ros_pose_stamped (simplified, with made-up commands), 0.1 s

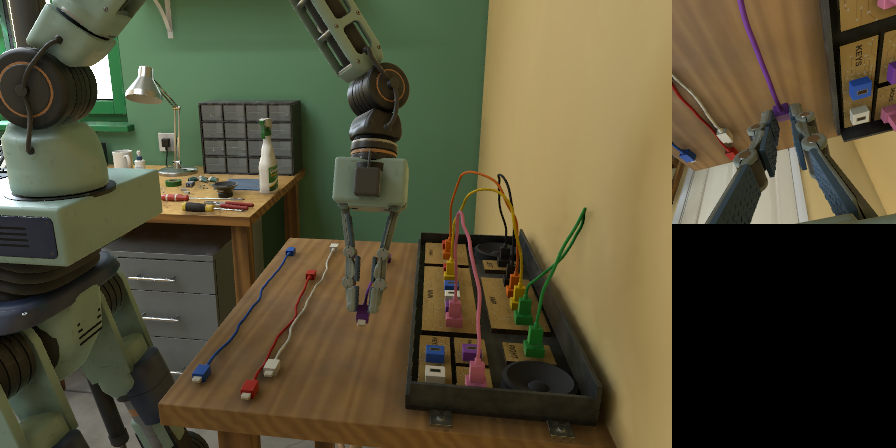R 485 -46 80, -2 -40 -92, 100 -2 -1, 15. Base. Camera 567 -712 384, -17 94 -29, 98 17 -1
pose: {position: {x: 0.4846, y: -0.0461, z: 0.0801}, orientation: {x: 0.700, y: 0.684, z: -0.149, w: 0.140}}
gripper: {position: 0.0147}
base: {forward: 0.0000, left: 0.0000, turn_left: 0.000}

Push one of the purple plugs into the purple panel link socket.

pose: {position: {x: 0.4995, y: -0.0548, z: 0.0851}, orientation: {x: 0.709, y: 0.701, z: -0.062, w: 0.050}}
gripper: {position: 0.0000}
base: {forward: -0.0001, left: 0.0001, turn_left: 0.000}
